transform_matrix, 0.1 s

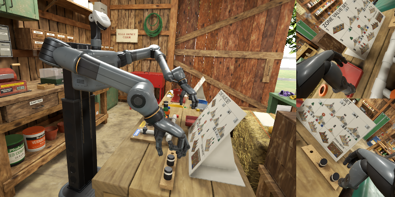R 668 -404 116, 0 0 -100, 91 40 0, 45, tips 16 16 124, 26 77 125, 6 77 125, -13 40 67. L 627 164 130, -2 0 -100, -94 35 1, 72, tips 17 -2 124, 28 -91 125, 6 -91 125, -13 -40 67. Base. Camera 784 -913 431, -36 90 -25, 92 38 4
right matrix: -0.405 0.914 -0.001 0.668 0.914 0.405 -0.001 -0.404 0.000 -0.001 -1.000 0.116; gripper: 0.045; thumb: 0.016 0.016 0.124; index: 0.026 0.077 0.125; middle: 0.006 0.077 0.125; ring: -0.013 0.040 0.067
left matrix: -0.348 -0.937 -0.015 0.627 -0.938 0.348 -0.003 0.164 0.008 0.013 -1.000 0.130; gripper: 0.072; thumb: 0.017 -0.002 0.124; index: 0.028 -0.091 0.125; middle: 0.006 -0.091 0.125; ring: -0.013 -0.040 0.067
base: 0.000 0.000 0.000

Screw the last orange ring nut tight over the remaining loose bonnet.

right matrix: -0.405 0.914 -0.002 0.668 0.914 0.405 -0.001 -0.404 0.000 -0.002 -1.000 0.115; middle: 0.006 0.077 0.124; ring: -0.013 0.041 0.066
left matrix: -0.248 -0.969 -0.009 0.656 -0.969 0.248 0.002 0.204 0.001 0.009 -1.000 0.114; thumb: 0.017 -0.002 0.123; index: 0.027 -0.091 0.125
